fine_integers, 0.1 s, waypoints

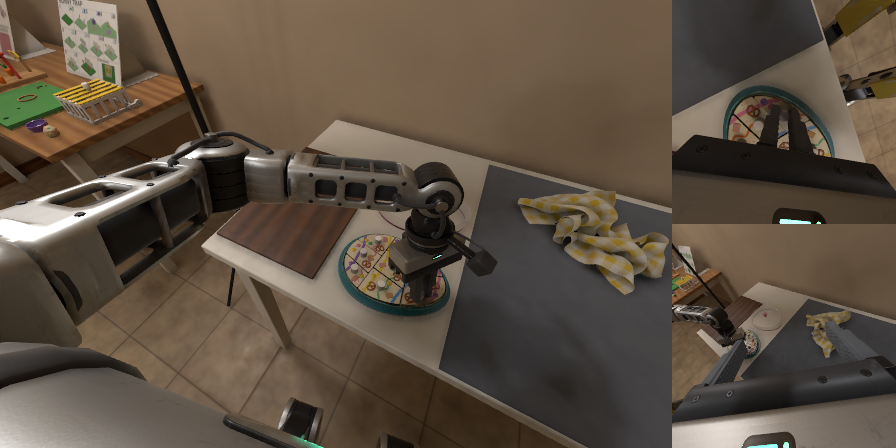R 325 -406 385, 75 49 -44, 54 -84 0, 110. L 363 -63 39, -20 -17 -97, -65 76 0, 14. Base. Head 17 49. Camera 114 23 476, 62 19 -76, 29 -96 0
32523,-40559,38501,-23418,-6887,-14570,11000,36315,-6250,3944,10069,-27137,1295,1372,0,0,0,2944,8601

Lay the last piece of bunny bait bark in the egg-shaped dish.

32577,-40508,38501,-23418,-6887,-14570,11000,36315,-6265,3753,10263,-27075,1327,884,0,-1,7,2787,8546
